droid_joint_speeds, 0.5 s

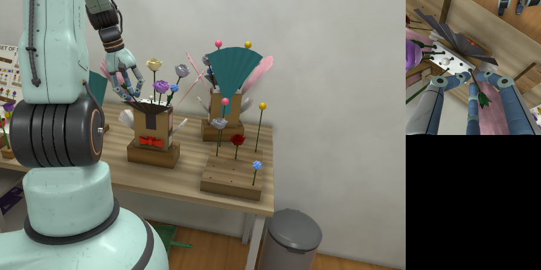R joints 12 14 110 -19 48 -60, 415 -163 211, -3 -28 -96, 49 83 -25, 15, tips 0 -16 146, 13 8 147, -13 7 146. Torso joints 273. Base. Camera -524 -73 570, 83 -31 -47, -31 -95 7

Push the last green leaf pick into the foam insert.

[0.03, -0.02, 0.01, 0.10, -0.03, -0.09, 0.90, 0.000, 0.000, 0.000, 0.000, 0.000, 0.000, 0.000, 0.000, 0.000, 0.000, 0.000, 0.000, 0.000]
